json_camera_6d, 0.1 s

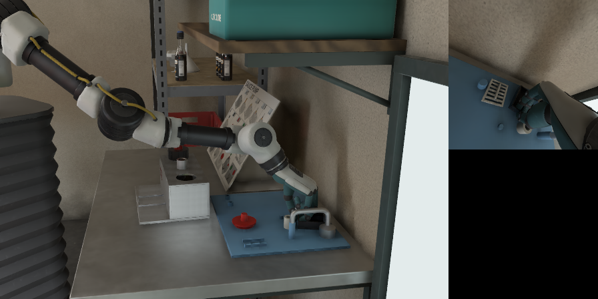R 181 161 1154, 0 96 29, 99 4 -11, 0, tips 15 38 125, 24 54 125, 6 53 126, -10 40 66, -22 39 60. Base. Camera 517, 0 -96 -29
{"arm": {"position": [0.181, 0.161, 1.154], "rotation": [0.115, -0.284, 0.952, 0.993, 0.035, -0.110], "gripper": 0.000, "thumb": [0.015, 0.038, 0.125], "index": [0.024, 0.054, 0.125], "middle": [0.006, 0.053, 0.126], "ring": [-0.010, 0.040, 0.066], "little": [-0.022, 0.039, 0.060]}, "base": [0.000, 0.000, 0.000]}

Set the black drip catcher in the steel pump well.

{"arm": {"position": [0.181, 0.162, 1.154], "rotation": [0.116, -0.284, 0.952, 0.993, 0.036, -0.110], "gripper": 0.001, "thumb": [0.017, 0.058, 0.117], "index": [0.022, 0.046, 0.122], "middle": [0.005, 0.047, 0.122], "ring": [-0.010, 0.040, 0.063], "little": [-0.021, 0.039, 0.057]}, "base": [0.000, 0.000, 0.000]}
